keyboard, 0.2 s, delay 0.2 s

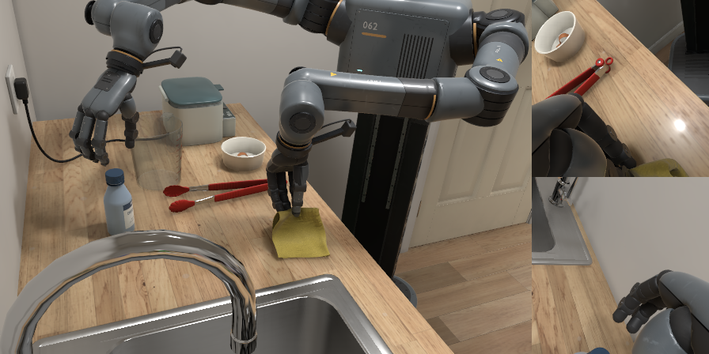R -250 403 770, 0 100 0, -49 0 -87, 56, tips 16 10 124, 27 83 124, 6 83 124, -16 82 121. L 82 521 783, 13 94 -33, 32 -35 -88, 0, tips 15 -38 125, 24 -52 125, 6 -51 125, -13 -48 121. Camera 585, 3 50 86, 100 -5 0

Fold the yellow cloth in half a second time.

R> x1 L> a7 f14 w20 k3 l1
